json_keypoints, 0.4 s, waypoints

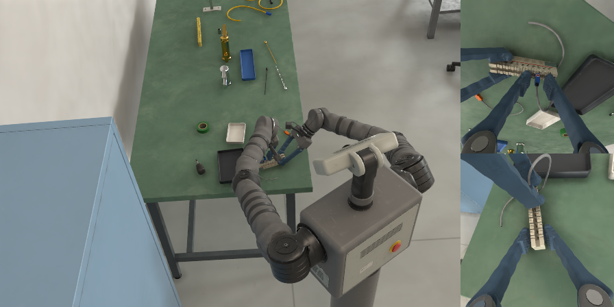R 645 -180 23, 20 68 -70, 96 -28 0, 23. L 668 -114 60, 24 -7 -97, 29 96 0, 24. Camera -597 711 1758, 60 -31 -74, -56 -82 -10
{"right": {"points": [621.3, -262.3, 107.2, 624.7, -174.4, 22.8, 665.6, -186.5, 22.7]}, "left": {"points": [638.1, -105.3, 176.2, 673.9, -93.1, 60.2, 661.2, -135.2, 60.2]}}

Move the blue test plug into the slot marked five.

{"right": {"points": [621.2, -262.3, 106.7, 635.5, -177.7, 22.2, 654.7, -183.4, 22.1]}, "left": {"points": [638.2, -105.0, 176.2, 674.0, -92.8, 60.2, 661.4, -134.9, 60.2]}}
